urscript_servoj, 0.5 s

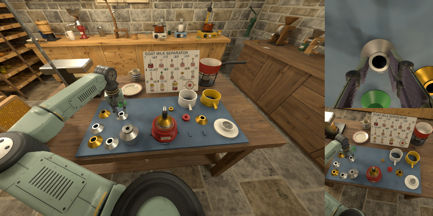R joints -73 98 85 98 81 94 138, 701 204 51, 0 0 -100, -27 96 0, 33. Torso joints 617. Base. Head -5 45. Camera 237 -7 529, 70 -6 -71, -9 -100 0
servoj([-1.2733, 1.7142, 1.4877, 1.7172, 1.4166, 1.6361, 2.4166])
rq_move(185)
set_torso([0.617])
set_base([0.000, 0.000, 0.0000])
set_head([-0.0859, 0.7852])

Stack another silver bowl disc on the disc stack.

servoj([-1.2767, 1.7736, 1.4153, 1.7589, 1.3414, 1.6869, 2.3596])
rq_move(253)
set_base([0.000, 0.000, 0.0001])
